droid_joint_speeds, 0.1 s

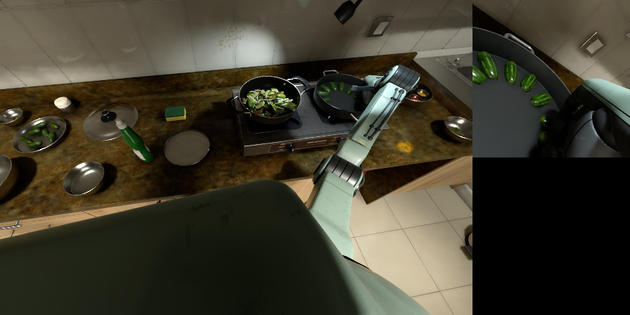R joints -37 55 61 9 -70 -20, 712 541 983, 18 7 -98, 55 82 16, 9, tips 23 36 129, 24 74 131, 8 54 76, -13 52 67. Torso joints 560. Base. Head 76 58. Camera 47 67 1526, 13 51 -85, 97 -24 0

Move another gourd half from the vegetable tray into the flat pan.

[0.00, 0.00, 0.00, 0.00, 0.00, 0.00, 1.00, -0.001, -0.025, 0.013, -0.002, 0.021, 0.011, 0.000, 0.000, 0.000, 0.000, 0.000, 0.000, 0.000, 0.000, 0.000, 0.00, 0.00, 0.00]
